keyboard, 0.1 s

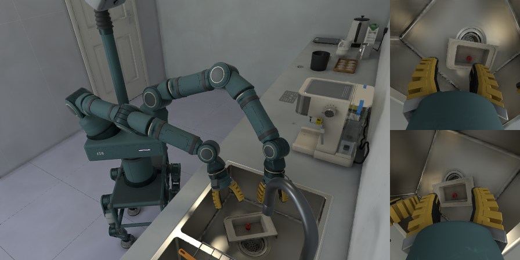R 76 732 629, 33 83 -44, -94 32 -10, 55. L 232 749 647, -4 96 -26, -99 -7 -12, 55. Camera 1550, -4 55 83, 100 7 0

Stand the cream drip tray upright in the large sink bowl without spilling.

R> r11 x1 L> r15 x1
